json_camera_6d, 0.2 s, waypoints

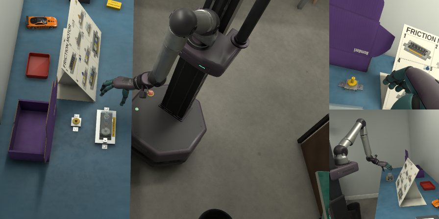R -230 -49 1818, -49 61 62, -86 -46 -22, 82, tips 15 0 125, 21 97 126, 4 96 125, -12 98 122, -27 98 106. Base. Camera 1730, 20 -47 -86
{"arm": {"position": [-0.230, -0.049, 1.818], "rotation": [-0.153, 0.640, -0.753, -0.861, -0.461, -0.217], "gripper": 0.082, "thumb": [0.015, 0.000, 0.125], "index": [0.021, 0.097, 0.126], "middle": [0.004, 0.096, 0.125], "ring": [-0.012, 0.098, 0.122], "little": [-0.027, 0.098, 0.106]}, "base": [0.000, 0.000, 0.000]}

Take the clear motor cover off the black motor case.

{"arm": {"position": [-0.229, -0.029, 1.809], "rotation": [0.010, 0.678, -0.735, -0.924, -0.275, -0.266], "gripper": 0.075, "thumb": [0.015, 0.002, 0.125], "index": [0.021, 0.096, 0.126], "middle": [0.004, 0.094, 0.126], "ring": [-0.012, 0.097, 0.122], "little": [-0.028, 0.098, 0.106]}, "base": [0.000, 0.000, 0.000]}
